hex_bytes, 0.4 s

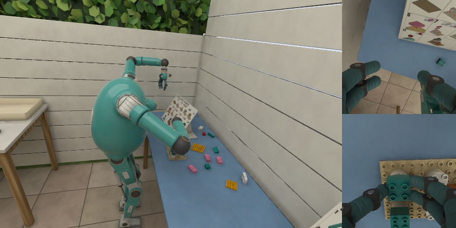R 91 771 1028, 1 100 1, -19 0 98, 26, tips 0 -22 144, 12 21 146, -12 21 146. L -33 496 1626, -1 100 0, 52 0 -85, 50, tips 0 34 145, 12 -33 146, -12 -33 146. Base. Camera 827, 4 42 90, 100 -9 0

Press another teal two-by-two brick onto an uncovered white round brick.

8067FB87B800800800EA18008008008008008008008008008008008008008008009A6800800800800800800800800800800800800
